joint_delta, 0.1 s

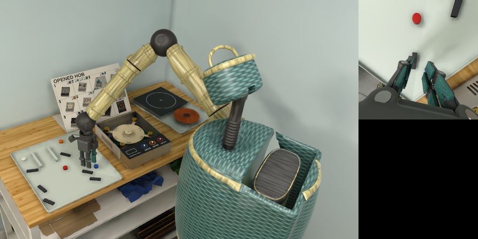R joints 124 11 36 104 -56 -44 51, 705 -17 68, -1 0 -100, 18 -98 0, 31. Torso joints 684. Base. Camera -215 926 1233, 37 -74 -57, -86 -50 10

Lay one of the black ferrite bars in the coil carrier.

R480500516490480496417500 B500500500
